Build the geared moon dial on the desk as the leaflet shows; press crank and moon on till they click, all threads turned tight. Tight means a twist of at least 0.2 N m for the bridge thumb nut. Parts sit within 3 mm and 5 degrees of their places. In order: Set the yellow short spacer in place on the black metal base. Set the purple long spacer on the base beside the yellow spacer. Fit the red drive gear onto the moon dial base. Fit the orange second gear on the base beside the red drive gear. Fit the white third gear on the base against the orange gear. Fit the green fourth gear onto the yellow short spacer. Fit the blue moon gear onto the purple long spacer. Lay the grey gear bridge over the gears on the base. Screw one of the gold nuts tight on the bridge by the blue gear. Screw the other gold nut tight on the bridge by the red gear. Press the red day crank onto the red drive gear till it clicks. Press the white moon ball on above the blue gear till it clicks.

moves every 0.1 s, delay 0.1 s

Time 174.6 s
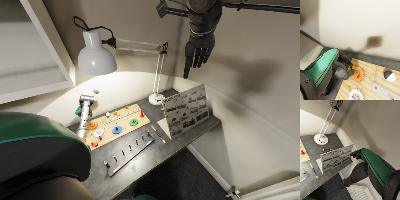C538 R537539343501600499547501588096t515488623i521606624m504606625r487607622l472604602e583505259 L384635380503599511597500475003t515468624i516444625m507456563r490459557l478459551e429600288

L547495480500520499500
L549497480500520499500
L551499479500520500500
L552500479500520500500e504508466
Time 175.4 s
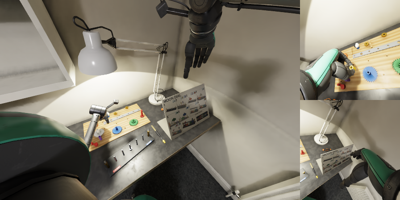C538 R537539343501600499547501588096t515488623i521606624m504606625r487607622l472604602e583505259 L423633364507599508571501429004t515468624i516444625m507455562r490457556l478458550e431608259

L547499481500518499500e490497482
L542499484500517499500e493497487
L536498486500515499500e497498490
L532497486500513499500e495497492
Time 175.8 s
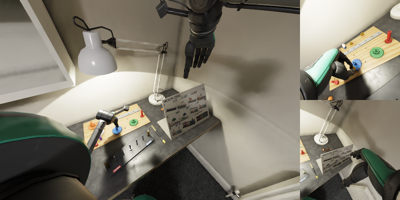C538 R537539343501600499547500588096t515488623i521606624m504606625r487607622l472604602e583505259 L444633355509599505548500412004t515468624i516444625m507455562r490457556l478458550e428607251

L535497482500514499500e489496492
L541498477500516499500e490495490
L545501473500515499500
L545504473500512500500
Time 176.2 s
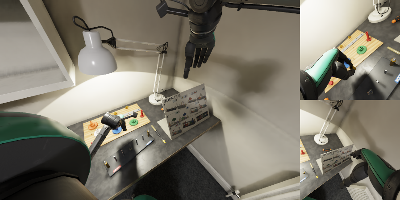C538 R537539343501600499547501588096t515488623i521606624m504606625r487607622l472604602e583505259 L457632348510599504531500405004t515468624i516444625m507455562r490457556l478458550e425605247

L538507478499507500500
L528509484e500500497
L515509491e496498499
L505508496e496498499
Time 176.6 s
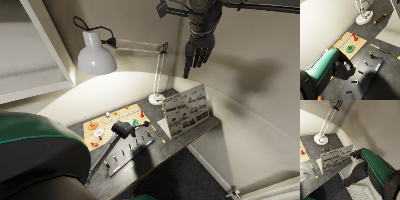C538 R537539343501600499547500588096t515488623i521606624m504606625r487607622l472604602e583505259 L474635338510599502520500402004t515468624i516444625m507455562r490457556l478458550e426605244

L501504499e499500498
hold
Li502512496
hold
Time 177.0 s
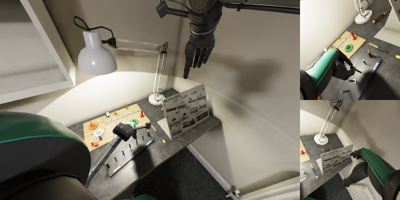C538 R537539343501600499547500588096t515488623i521606624m504606625r487607622l472604602e583505259 L474637338511599502520500402004t515468624i516444625m507455562r490457556l478458550e426605243

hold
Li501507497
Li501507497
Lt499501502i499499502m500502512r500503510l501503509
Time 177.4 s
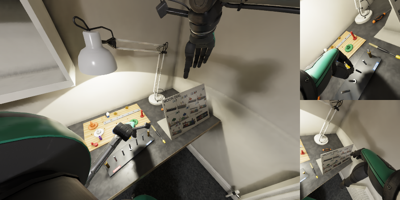C538 R537539343501600499547500588096t515488623i521606624m504606625r487607622l472604602e583505259 L474637338511599502520499402000t516461622i517450624m507455562r490457556l478458550e425605243

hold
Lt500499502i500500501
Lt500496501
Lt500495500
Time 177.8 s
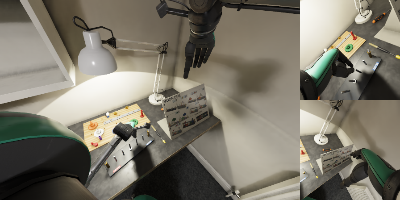C538 R537539343501600499547500588096t515488623i521606624m504606625r487607622l472604602e583505259 L474637338511599502520499402000t515462625i517448626m507457574r490460565l479461559e425605243

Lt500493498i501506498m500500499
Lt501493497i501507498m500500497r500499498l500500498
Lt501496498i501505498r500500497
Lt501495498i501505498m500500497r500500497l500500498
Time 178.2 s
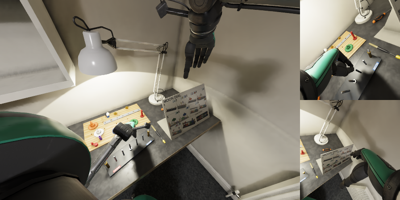C538 R537539343501600499547500588096t515488623i521606624m504606625r487607622l472604602e583505259 L474637338511599502520499402000t515460625i517449626m507457573r490460565l479461559e425605243

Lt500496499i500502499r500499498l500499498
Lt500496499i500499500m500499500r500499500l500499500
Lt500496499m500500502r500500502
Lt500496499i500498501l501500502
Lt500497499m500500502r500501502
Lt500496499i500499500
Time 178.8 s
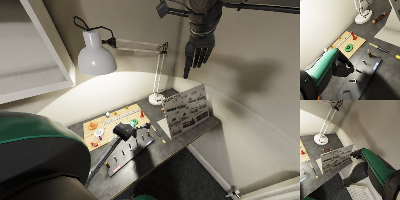C538 R537539343501600499547500588096t515488623i521606624m504606625r487607622l472604602e583505259 L474637338511599502520499402000t515462625i517450625m507457572r490459564l479460558e425605243

Lt501493498i501504499m499500500r500500499
L497501503t501497498i500501499r500500499
L492503508500499500500t501506499i499490501m500500501r500500501
L486505515500498500500t500516500i498480501l500501501
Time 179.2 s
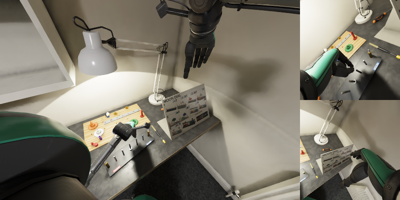C538 R537539343501600499547500588096t515488623i521606624m504606625r487607622l472604602e583505259 L473637339511599502520499402000t515461624i517450625m506457573r490460564l479460558e425605244

L480507521500496500500t500517500i498475501
L476508525500495501500i499485498m500500501
L475508526500495501500
L475508526
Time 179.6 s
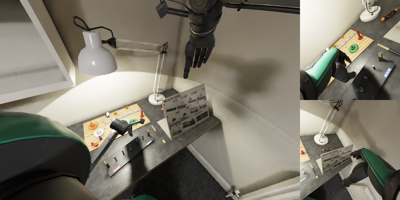C538 R537539343501600499547500588096t515488623i521606624m504606625r487607622l472604602e583505259 L465640348510599502526499403021t515478624i515428626m506456574r490460566l479461559e425605248

L474508526
L474508526501499501500
L474507526501498501500t500499500
L475509525500496501500e495498518
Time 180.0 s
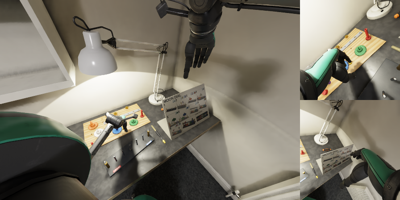C538 R537539343501600499547500588096t515488623i521606624m504606625r487607622l472604602e583505259 L455643358509600502528500404022t515479624i516427625m506457574r490460566l479461559e423605254

L476511525500495501500
L478513522500496501500
L483514518501497500500
L490513511
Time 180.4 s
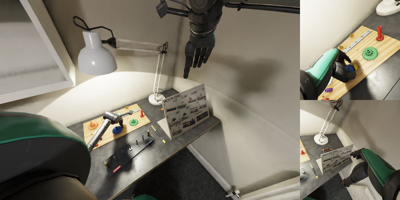C538 R537539343501600499547500588096t515488623i521606624m504606625r487607622l472604602e583505259 L445648368508600502533499406022t515479624i516427625m506457574r490460566l479461559e422604261

L496509505
L499504502
hold
hold
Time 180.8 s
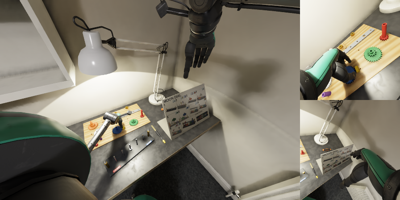C538 R537539343501600499547500588096t515488623i521606624m504606625r487607622l472604602e583505259 L443651371508600503534500406022t515479624i516427625m506457574r490460566l479461559e423605263

hold
L500500499
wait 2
L501500500
L502504500500499500500
L503509499
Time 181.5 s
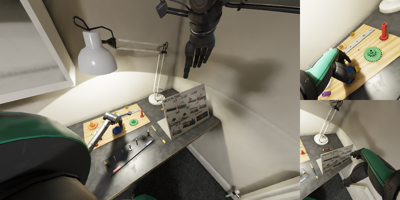C538 R537539343501600499547500588096t515488623i521606624m504606625r487607622l472604602e583505259 L443652371508600503535500406022t515479624i516427625m506457574r490460566l479461559e423605263

L504512499500499500500
L503513499
L502512500
L501511500
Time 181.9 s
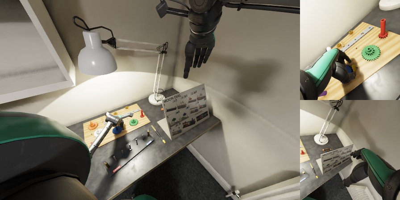C538 R537539343501600499547500588096t515488623i521606624m504606625r487607622l472604602e583505259 L444656370508600503536500407022t515479624i516427625m506457574r490460566l479461559e425605263

L500506500
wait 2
L500500500
hold
L500502500
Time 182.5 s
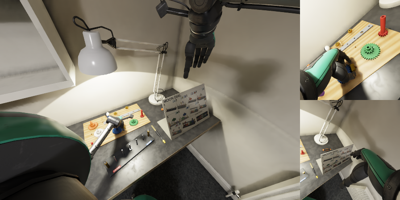C538 R537539343501600499547500588096t515488623i521606624m504606625r487607622l472604602e583505259 L444659371508600503536500407022t515479624i516427625m506457574r490460566l479461559e425606263

L500504500499499501500
L500505500
L501505500
L501505500
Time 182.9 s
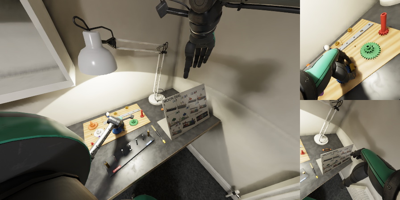C538 R537539343501600499547500588096t515488623i521606624m504606625r487607622l472604602e583505259 L444660371507600503537500407022t515479624i516427625m506457574r490460566l479461559e426606264

L500504500
L500499499
L500499499
hold
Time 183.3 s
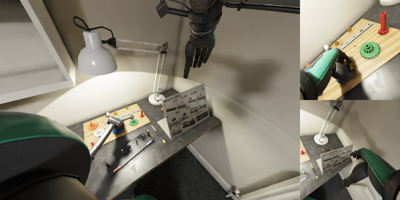C538 R537539343501600499547500588096t515488623i521606624m504606625r487607622l472604602e583505259 L445661371507600503537500407021t515479624i515427625m506457574r490460566l479461559e426606264

hold
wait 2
L500501500
L500503500t500498500i499502500
Lt500496500i499504500
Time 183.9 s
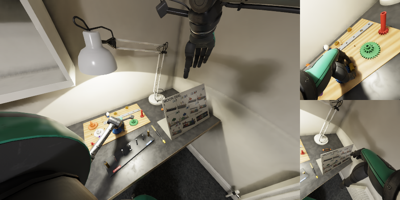C538 R537539343501600499547500588096t515488623i521606624m504606625r487607622l472604602e583505259 L444661371507600503537500407021t515478624i515428625m506457574r490460566l479461559e426606264

Lt500496500
L500503499t500496500i500504500
Lt500497500i500505500
Lt500497500
